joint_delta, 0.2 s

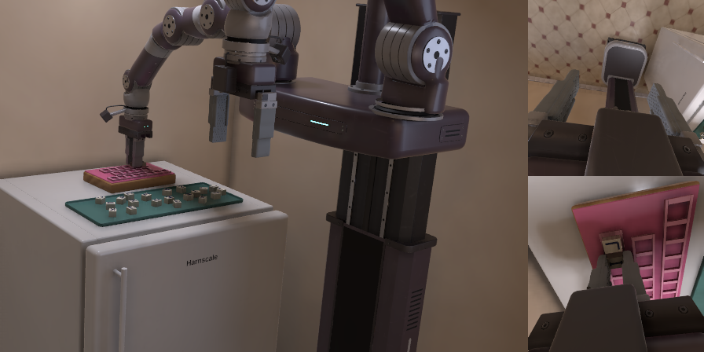R joints 91 86 4 45 0 45 85, 50 -726 51, -1 -1 -100, -7 100 -1, 20. L joints -9 19 6 120 0 35 9, 391 134 321, 0 0 -100, 0 -100 0, 94. Torso joints 892. Base. Camera 1075 960 554, -65 -72 -26, -76 65 8

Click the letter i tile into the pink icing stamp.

R500506498494500503500480 L499500500500500501501500 B500500500
